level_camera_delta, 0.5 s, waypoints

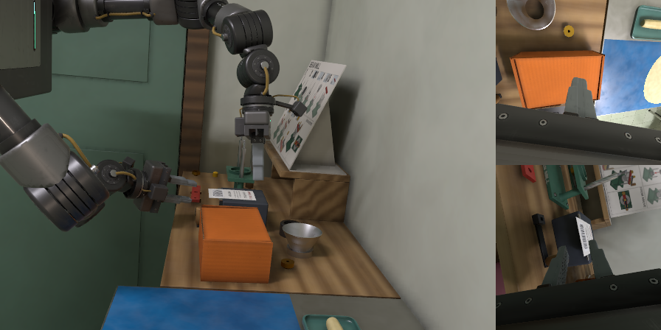R -111 345 1132, 81 21 54, 24 -97 2, 32. L 44 240 946, 10 96 -24, -10 -23 -97, 0. Base. Camera 1259, 2 23 97, 100 -9 0

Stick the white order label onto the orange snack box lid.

R550508528499500499500 L500500500 B500500500
